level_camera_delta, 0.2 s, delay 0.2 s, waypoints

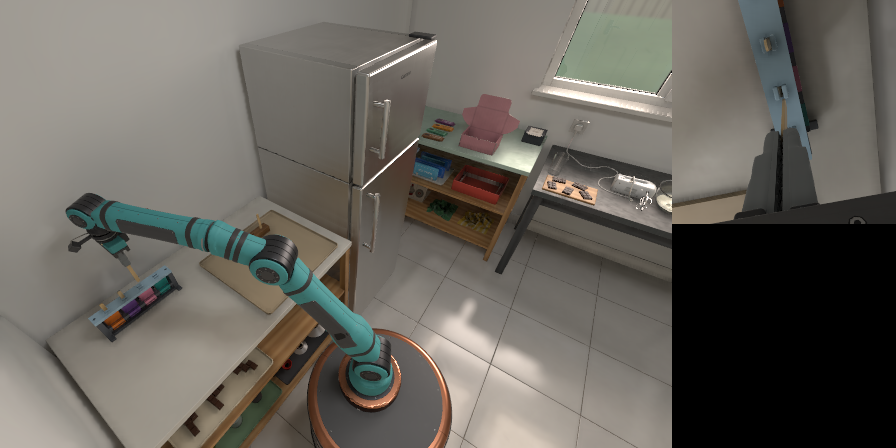R -712 808 703, 0 100 1, -81 0 59, 2. Base. Camera 1835, 0 67 74, 100 0 0

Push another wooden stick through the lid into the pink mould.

R496503496500500501498 B500500500
